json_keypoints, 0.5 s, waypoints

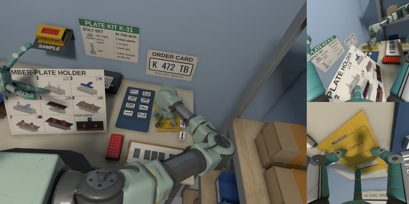R 532 -423 26, 31 -17 -94, 82 54 18, 71, tips 0 -43 147, 39 23 147, -38 22 147. L 448 77 322, 35 -93 -11, -92 -36 13, 142, tips 0 109 127, 94 -55 130, -94 -55 130. Base. Camera -58 -282 800, 66 -7 -75, 0 -100 9
{"right": {"points": [494.6, -403.0, 138.2, 494.1, -447.7, 17.8, 569.4, -398.4, 33.9], "thumb": [0.0, -42.7, 146.8], "index": [38.5, 22.8, 146.9], "middle": [-37.8, 21.8, 146.8]}, "left": {"points": [406.0, 188.5, 334.2, 373.5, 47.4, 332.3, 522.9, 106.4, 310.8], "thumb": [0.0, 109.3, 127.0], "index": [93.6, -54.7, 129.8], "middle": [-93.6, -54.7, 129.8]}, "base": [0.0, 0.0, 0.000]}

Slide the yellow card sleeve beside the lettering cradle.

{"right": {"points": [464.5, -399.5, 133.9, 461.2, -444.7, 12.9, 540.4, -392.9, 29.5], "thumb": [0.0, -48.5, 146.7], "index": [40.7, 20.9, 146.7], "middle": [-38.2, 21.9, 146.9]}, "left": {"points": [406.0, 188.3, 334.3, 373.6, 47.1, 332.3, 523.0, 106.2, 310.9], "thumb": [0.0, 110.0, 126.3], "index": [95.1, -55.7, 128.1], "middle": [-95.1, -55.7, 128.1]}}
